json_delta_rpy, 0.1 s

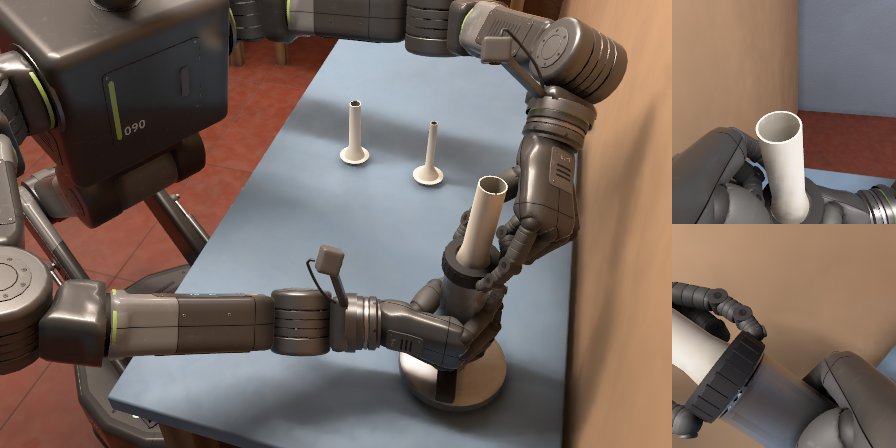R 677 74 112, 17 99 0, 99 -17 -1, 12, tips 15 17 123, 20 49 125, 4 41 122, -12 47 122, -28 58 109. L 665 37 189, -31 -44 -84, -82 58 0, 36, tips 16 -11 124, 15 -80 125, 6 -45 63, -10 -43 56, -22 -42 51. Base. Camera 885 -382 663, -52 51 -68, 71 71 -1

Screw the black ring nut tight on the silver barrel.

{"right": {"position": {"x": 1.1, "y": -0.1, "z": 0.0}, "rotation": {"roll": -0.2, "pitch": 0.0, "yaw": -0.4}, "grip": 0.00}, "left": {"position": {"x": 0.7, "y": -0.4, "z": 0.3}, "rotation": {"roll": 0.0, "pitch": 0.0, "yaw": 0.9}, "grip": 0.24, "thumb": {"thumb_x": 1.0, "thumb_y": 7.9, "thumb_z": 0.0}, "index": {"index_x": -1.0, "index_y": -5.1, "index_z": 0.1}, "ring": {"ring_x": 0.0, "ring_y": 1.7, "ring_z": 0.8}}}
